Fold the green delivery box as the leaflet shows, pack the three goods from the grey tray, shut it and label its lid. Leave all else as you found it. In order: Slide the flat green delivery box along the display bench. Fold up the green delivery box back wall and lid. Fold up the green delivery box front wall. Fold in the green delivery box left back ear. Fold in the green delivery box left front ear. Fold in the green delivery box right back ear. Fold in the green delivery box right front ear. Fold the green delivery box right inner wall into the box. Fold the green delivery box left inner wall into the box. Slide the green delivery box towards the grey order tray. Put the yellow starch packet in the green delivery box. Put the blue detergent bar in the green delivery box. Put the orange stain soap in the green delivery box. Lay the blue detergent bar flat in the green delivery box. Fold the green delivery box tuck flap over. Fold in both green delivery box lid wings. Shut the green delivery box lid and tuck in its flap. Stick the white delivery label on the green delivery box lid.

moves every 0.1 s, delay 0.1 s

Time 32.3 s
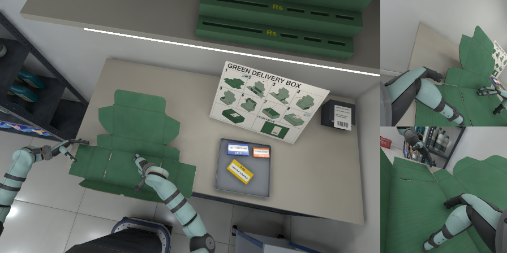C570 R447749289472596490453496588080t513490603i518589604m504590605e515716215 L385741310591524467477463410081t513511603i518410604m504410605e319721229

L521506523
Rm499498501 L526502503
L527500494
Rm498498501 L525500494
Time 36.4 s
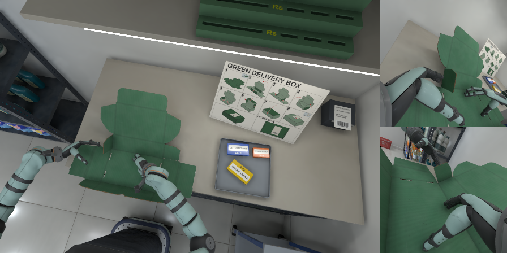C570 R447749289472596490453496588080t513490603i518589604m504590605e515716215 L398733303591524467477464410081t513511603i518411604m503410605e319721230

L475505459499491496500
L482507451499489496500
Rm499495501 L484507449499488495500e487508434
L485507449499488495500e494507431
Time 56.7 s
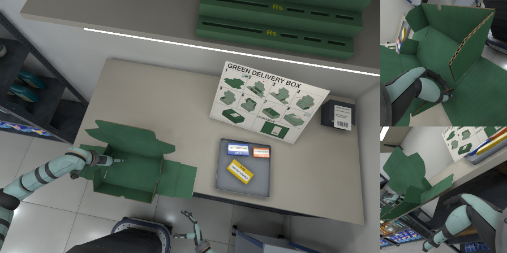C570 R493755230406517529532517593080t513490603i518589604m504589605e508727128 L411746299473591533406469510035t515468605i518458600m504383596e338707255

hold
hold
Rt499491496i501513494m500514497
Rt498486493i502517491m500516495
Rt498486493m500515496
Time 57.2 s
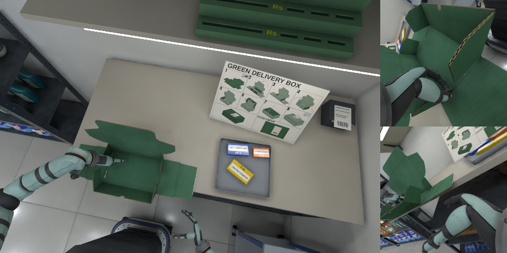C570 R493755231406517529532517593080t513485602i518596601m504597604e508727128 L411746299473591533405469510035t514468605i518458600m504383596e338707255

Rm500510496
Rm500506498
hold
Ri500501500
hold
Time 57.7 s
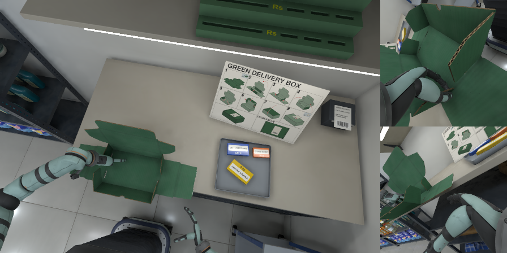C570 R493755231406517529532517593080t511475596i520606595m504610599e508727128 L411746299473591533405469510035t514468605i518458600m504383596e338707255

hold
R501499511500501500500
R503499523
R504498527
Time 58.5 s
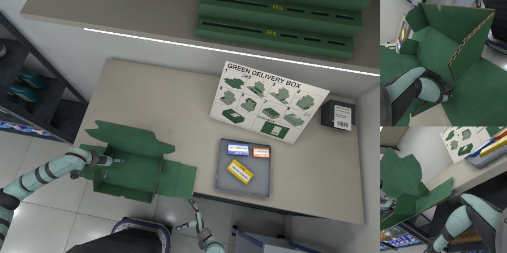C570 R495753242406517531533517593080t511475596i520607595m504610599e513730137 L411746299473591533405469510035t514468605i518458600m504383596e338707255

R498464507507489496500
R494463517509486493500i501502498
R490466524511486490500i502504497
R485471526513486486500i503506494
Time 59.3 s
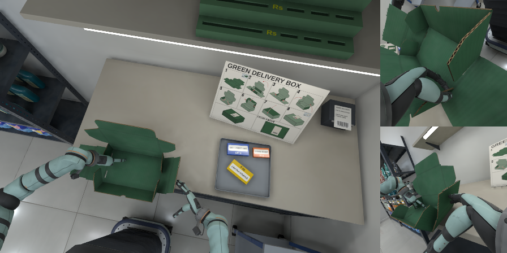C570 R487731256409541505499486599080t511475596i522612591m504610599e527725157 L411746299473591533405469510035t514468605i518458600m503382595e338707255

R486494505508494489500
R488496505508493490500
R489498505508493490500
R489499504507494489500i501504496
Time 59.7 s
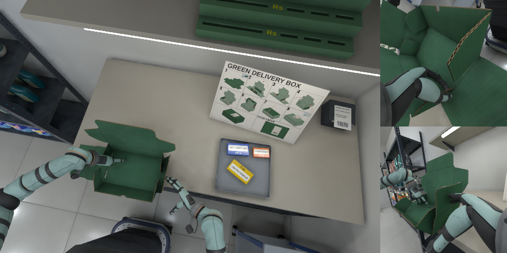C570 R482731258416555502486475596080t511475596i523613589m504610599e528725163 L411746299473591533406469510035t514468605i518458600m504382595e338707255

R489499504506496490500
R487501503505505493500e490509498
R484501502504516496500i501502497e480516485
R482501502503521498500e474519481
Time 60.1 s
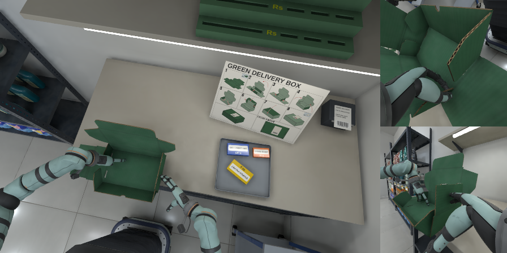C570 R477732260424565510485469594080t511475596i524616587m504610599e526726165 L411746299473591533405469510035t514468605i518458600m504382595e338707255

R482501502504522499500e464523482 Lm500501500
R482501502504522498500e450528484
R482501502503522497500e436529487
R482501502502523495500e428524489 Lm500501501
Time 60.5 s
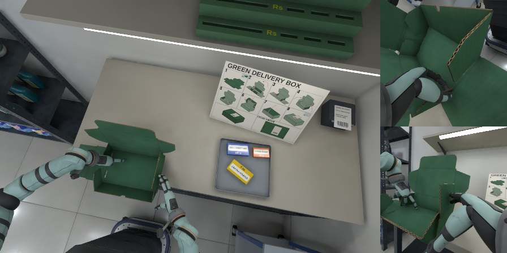C570 R470732262433565537516464592080t511475596i524615587m504610599e510737157 L411746299473591533406469510035t514468605i518458600m504383595e338707255

R483501501501522493500e434515492
R489500500500514494500e460506496
R496499500
Ri502503496
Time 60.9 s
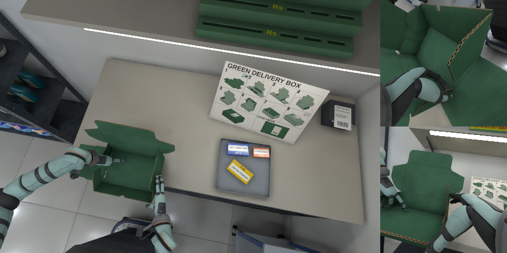C570 R465733263450568553536461585080t511475596i523615587m504610599e485744154 L411746299474591533405469510035t514467605i518458600m504383595e338707255

hold
Ri502504495 Lm500499500
Ri502504495
R499498501503501498500t502519508i496481514m500474506 Lm500498499
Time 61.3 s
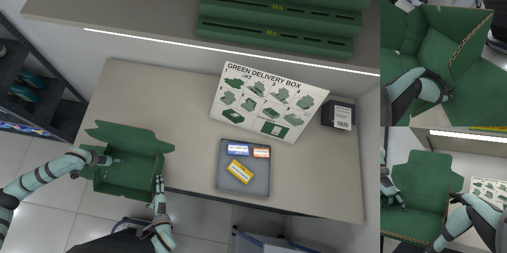C570 R465733263450569553536461585080t511475596i524617586m504610599e485744154 L411746299474591533405469510035t514468605i518458600m503383596e338707255

R499496502510503495500i493468520e502499493
R498495503512503493500e506498493
R498496503509501493500t500504502e506499498
R497497504505499493500m500496500e512499503
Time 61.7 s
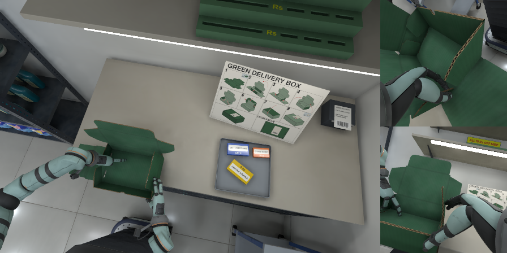C570 R465731265457565563535448578080t514491603i517590604m504585605e485743152 L411746299473591533406469510035t514468605i518458600m503382595e338707255

R496498505503496492500i501495501e521498509
R496498506500492492500i501495501
R495498506496489492500i501497500
R494499506492488491500
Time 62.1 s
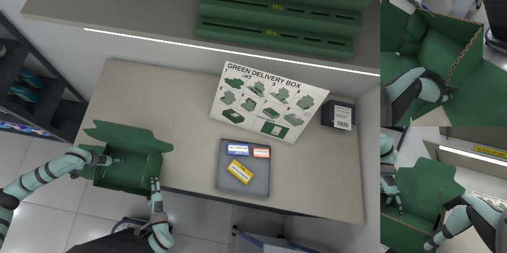C570 R464731267460568561523443579080t514489603i516583606m504582605e493742155 L411746299473591533406469510035t514468605i518458600m503382595e338707255

R494501506489489489500i502500499
R493502506486490489500 Lm501502501
R493503506483491490500i502501499 Lm502503501
R494504506481493490500t500508502i501501500m500497500 Lm503503501
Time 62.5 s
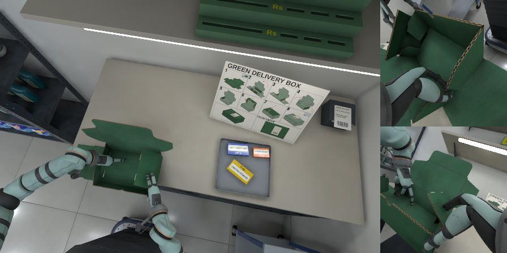C570 R462732269463583542502456590080t513489603i517581607m504582605e506739168 L411746299473591533406468509035t514468605i518458600m503382595e338707255

R495504505479496491500t500509502 Lm504503501
R496504505477499491500t500511503i500498500
R497504506474501490500t500509502i500496500m499496502 Lm504502502
R498503506475499490500t500508501i500495500m499496502
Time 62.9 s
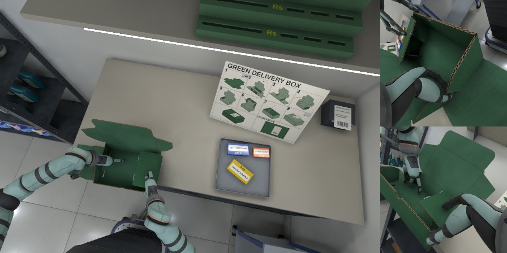C570 R461732270474595514495484599069t513499606i517580607m505582603e510734187 L411746299473591533406468509035t514468605i518458600m504383595e339707255

R500502505478495492500t500507501i500496500m499496503
R501502504480492494500t500494498i500505498m498502503 Lm499500501
R501503504480491494500i501507498m498503503
R501504502484493496500i501508498m498505504 Lm498500501
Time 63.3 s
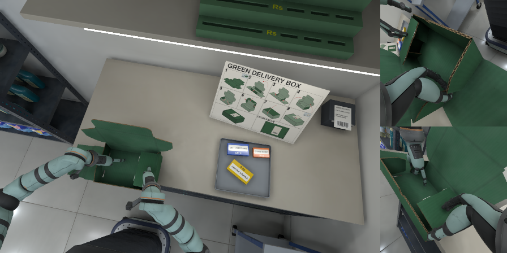C570 R461729271486598486487512598063t513502606i517577606m504579603e511725206 L411746299473591533405469509035t514468605i518458600m504383596e338707255

R501506501490497498500i501507499
R501507499m499507504 L500502500500500502500
Ri500499501m499509504
Ri500497501m499510503
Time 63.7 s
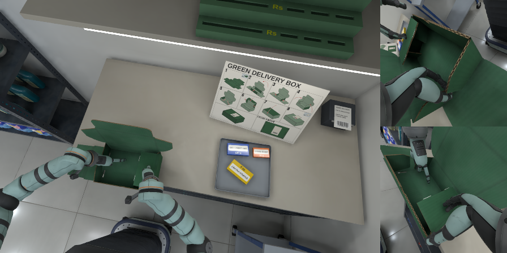C570 R462728272490597477484521596072t513497605i518585605m504577604e512719213 L411746299474591533405469509036t514468605i518458600m503382596e338707255

Rm499511503
R500510500496496499500t500505500i500495500m499496501
R500511504497488496500
R499511506497482494500t500505500i500496500m500495500e491500507
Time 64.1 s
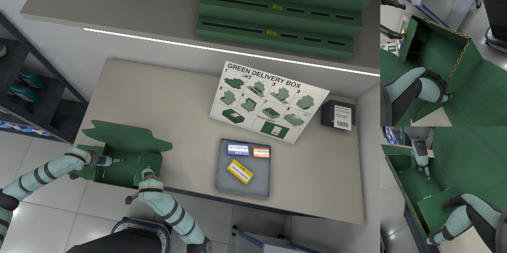C570 R462728273493597477479521596065t513499605i518580606m504574605e512719213 L411746299473591533405469509036t514468605i518458600m502382596e338707255

R500509507497481492500t500505500i500496500m500495501e491498508
R500511507500477491500t500505500i501495500m500495501e491500506 Lm502502500
R502513507504471491500t500505500i501495500e492505500 Lm503500498
R504515506508466492500t500504500i501495500m500495500 Lm504500498
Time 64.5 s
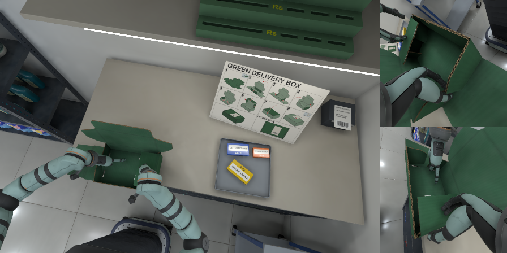C570 R462729276512598482452522585049t513505605i517569605m503565605e509718217 L411746299474591533405469509036t514468605i518458600m502382595e338707254

R506518506512465495500t500504500i501495501m500495500 Lm505502500
R508520505513466500500t500505500i500496501m500495500 Lm504503502
R510523505512467503500t500505500i500498502m500496500e498518478 Lm502504505
R511525507510469503500t500505500i500499502m500496500e496515483
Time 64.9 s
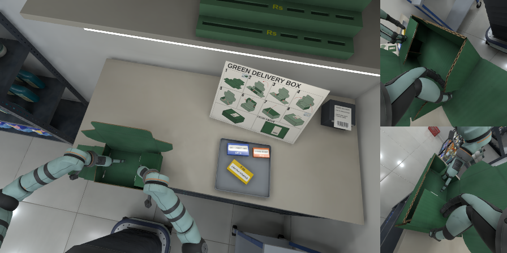C570 R463731280515598511416507554035t513510605i517559603m504558605e509722212 L410746299474590533405469509036t514468605i518458600m506381593e338708254

R502500501499501500500i501507503m500508501e500499501 L502500501500500500500
R502499500495512498500i501509504m500511501 Lm496504503
R501503502i502509502m500508500 Lm494504502
Ri501508502 L500500500m491504501
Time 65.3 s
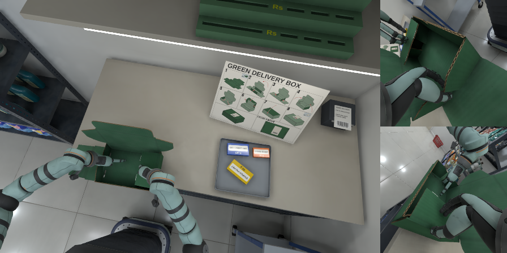C570 R464730281511598515412502548036t513514605i518562605m504564605e509724211 L411746299475591534405471509035t514468605i518458600m504383596e337708254

Ri501507501 Lm494502499
R500503499499501498500t500498500i501509501m500501500 Lm499499498
R499502497495508495500t500493500i501515500m500506500 Lm504497499
R498501495490517491500t500487500i501523498m500512500
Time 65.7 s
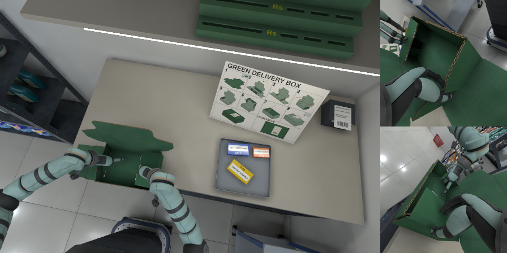C570 R464730281513598514413504550039t513513605i518564606m504566605e509723211 L411746299475591534405470509034t514468605i518458600m498385596e338708254

R497500495487522492500t500484500i502530496m500516500
R497500495486524495500t500484499i502530494m500515500e499486516
R497501495487525499500i502523493e499489512
R498501495489527503500i500508497m500507500e501492507
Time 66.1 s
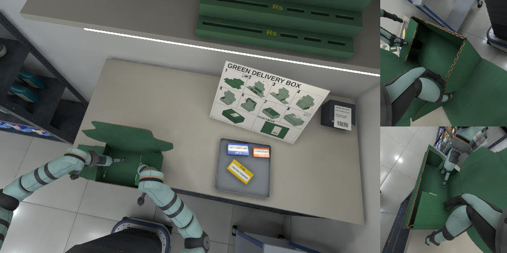C570 R463729278521597490435522573078t513496604i519593602m504581605e510717217 L411747299475591534405470509035t514468605i518458600m502383596e338708254

R499501494491527506500t500498500i499494504m500507501e503498501
R500502492494526508500i499489505e503504495
R500504492498525510500i499490504m499504501
R500505492501523510500
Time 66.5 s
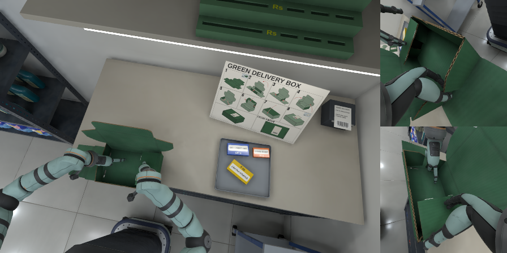C570 R462728276504597476464523590080t513492604i518590604m505589604e511715218 L411747299475591534405470509035t514468605i518458600m502383596e337708254

R499506491503520509500m498499501
R499507491505517508500m497496502
R500507491507512507500m497494502
R501508491508507507500m496491503
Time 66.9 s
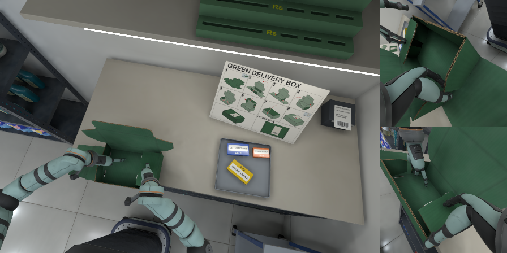C570 R460729273485598487488511599080t513492604i518586605m505595604e512722210 L411746299475591534405470509035t514468605i518458600m502383596e337708254

R501509493512504507500m496488503
R502511494515502507500m497486503
R502511495516500506500m497485502
R501510496515499505500m498484502
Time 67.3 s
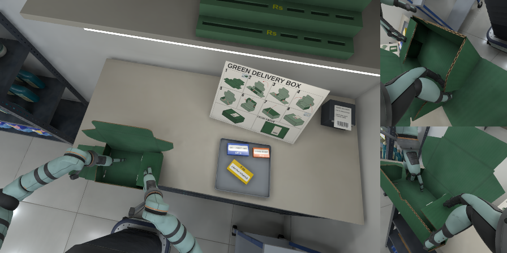C570 R461732272475596510492488599080t513492604i518586605m503594605e511731196 L411746299475591534405470509035t514468605i518458600m502383596e337708254

R501508497509500503500m499484501
Rm499484501
R500503499499500500500
Rm499484501
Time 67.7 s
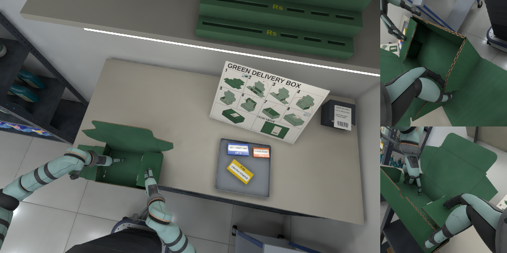C570 R461733272472593522492475596080t513492604i518586605m503589604e511735186 L411746299475591534405470509035t514468605i518458600m502383596e338708254

Rt500503500i500496500m500489501
R501503500500500502500t500504501i500496501m500495501
R502503501502500503500t500517502i500489502m501492501 L499501500499500499500
R502502501504500503500t501531500i499480501m500487501 L499502500499500498500
R502501500506501503500t501536498i499477500m500485501 L499503500499500498500
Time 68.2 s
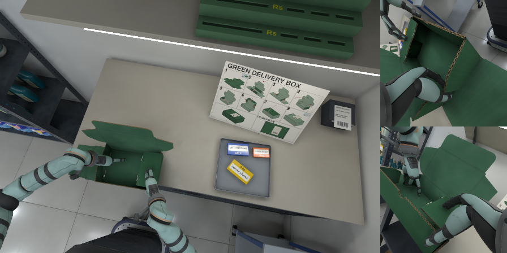C570 R461733272470592524492472596073t513498605i518581606m504587605e511735184 L411746299476591533405471509034t514468605i518458600m502383596e337708254

R502499499508502505500t501521499i500489500m500490501 L499503500499500498500
R502497498510502506500t501518495i500483496m500481499 L499503500499500498500
R501497499507501504500m500480498
Rt500506497i500491497m499484498 L499501499
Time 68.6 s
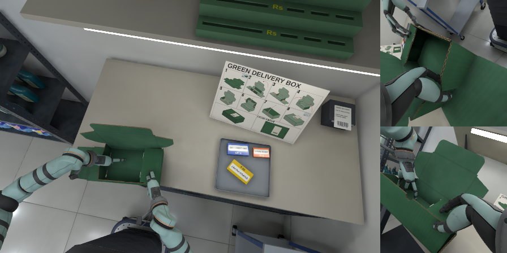C570 R462733272465587536496460592028t513525605i517560606m504573606e510737177 L411747299479592533404475509034t514468605i518458600m502383596e336709253

R500500500t500499499i500501500m499492499
Rt500496501
Rt500496501i501504501m500498500
Rt499496501i501503501
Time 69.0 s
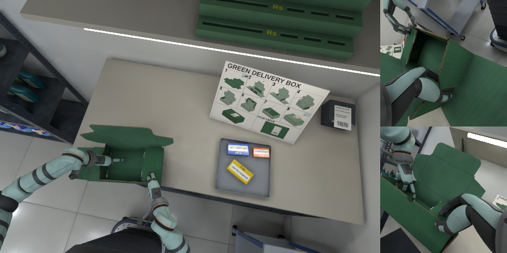C570 R462733272464585538496458591016t513528603i517552604m503560604e510737175 L411748299480592533403475509034t513468605i518458600m502383596e336709252

hold
Ri500501501m500498500
Rt500499500
R499500499499500500500
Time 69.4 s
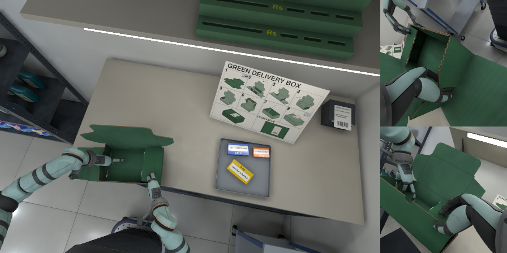C570 R462733272464585538496458591022t513523604i518555605m503560605e510737175 L411748299480592533403475509034t513468605i518458600m502383596e336709252

R499499501492499498500t500497500i500503500m500501500
R499497502483498495500t499492500i500508500m500504500
R500497503478497493500t500489500i500512500m500508500
R500496503478497493500t500490500i500510500
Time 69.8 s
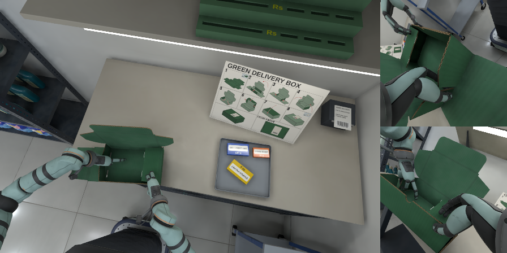C570 R462733272467590526494470595027t513520604i518558605m503561605e512735183 L411748299480592533403475509034t513468605i518458600m502383596e336709252

R500496503478497493500m500507501e504479544
R500496502478497492500m500505501
R500497502478497492500m500504501
R500497503479496492500m500503501
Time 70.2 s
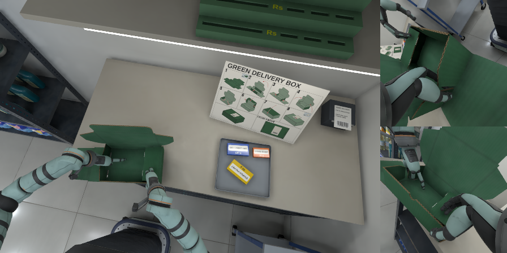C570 R462732273476597493488504599045t513511604i518568605m504568605e515726202 L411748299480592533403475509034t513468605i518458600m502383596e336709252

R501498506486491492500
R503499509494485492500
R503499510499481493500m499502501e493492515
R503499511500480493500e491494513
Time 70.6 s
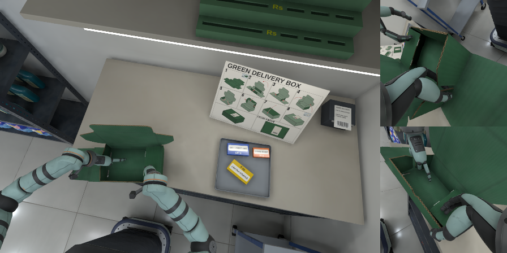C570 R463731275491595471477527594045t513510604i518568605m504569605e515715215 L411748299480592533403476509034t513468605i518458600m502383596e336709252

R503500510501480493500e492495511
R503501509503479493500e493497508
R504501508504479493500e493498507
R504501507504479493500
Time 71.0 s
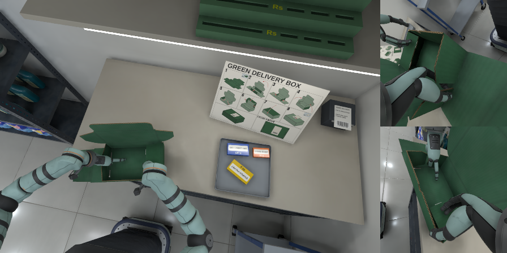C570 R465731280511596472452529583045t513510604i518568605m503568605e512713220 L411748299480592533403476509034t513468605i518458600m502383596e336709252

R503502506504479493500
R503502505504479494500
R503501505505479494500m500504500
R503501505505480494500
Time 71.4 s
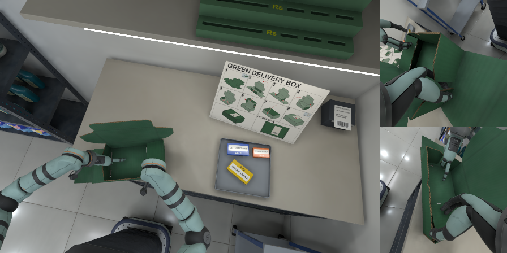C570 R467732283527595484431531565045t513510604i518568605m503568605e511712222 L411748299480592533403476509034t513468605i518458600m502383596e336709252

R503502504505481497500e495506498
R502503503506481500500
R502503503506481501500
R503503503506482502500
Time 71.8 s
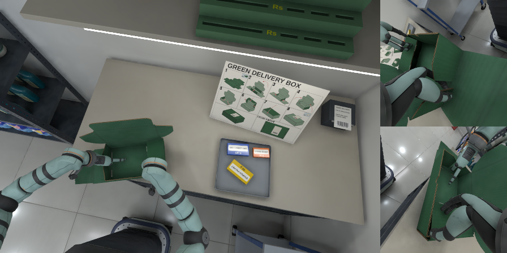C570 R469733286534594502416530545046t513510604i518568605m503569605e509714221 L411748299480592533403476509034t513468605i518458600m502383596e336709252

R505507504507479508500t499501501m501500501
R507512506508477515500t497503501m500498500
R509519507506481517500t498509500i500497500
R510525507504487516500t500523499i500491499m500496499
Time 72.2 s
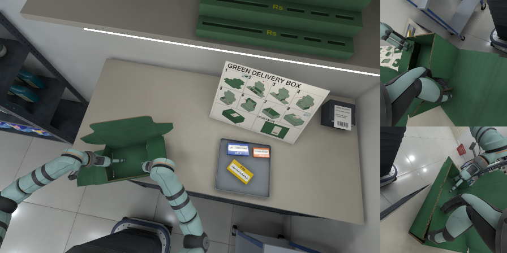C570 R468733288521595521403517519055t514501604i518568605m504571606e510717218 L410747298480592533403476509034t513467605i518458600m502383596e336709252

R503502504499501500500t502537495i499483497m500492498 L503501504500500501500
Rt505543492i499482496m500491498
Rt505531491m500490498
Rt502512495i500495499m500494499
